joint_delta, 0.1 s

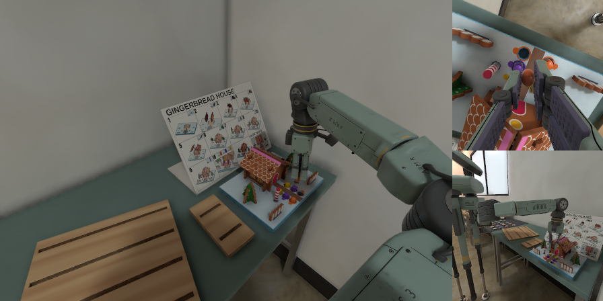R joints 79 107 -87 83 -77 99 132, 664 -355 114, -8 -8 -99, -79 62 1, 14. Torso joints 612. Base. Camera 242 -20 539, 80 -19 -57, -23 -97 0

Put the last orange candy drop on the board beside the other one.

R511476474507475468522495 B500500500
